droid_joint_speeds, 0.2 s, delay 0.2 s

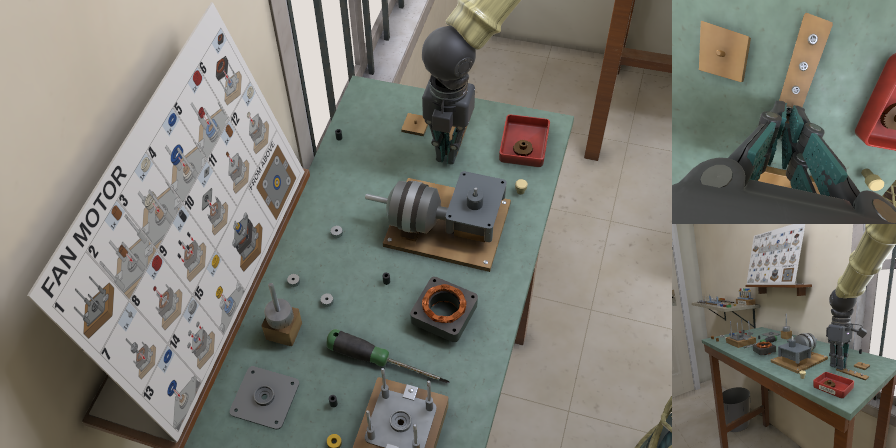R joints 109 39 40 101 -80 -51 -38, 736 -256 24, 0 0 -100, -100 0 0, 8. Torso joints 718. Camera 446 786 1278, 27 -53 -80, -93 -34 -9

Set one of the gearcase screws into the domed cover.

[0.00, 0.00, 0.00, 0.00, 0.00, 0.00, 0.00, 0.84, 0.000]
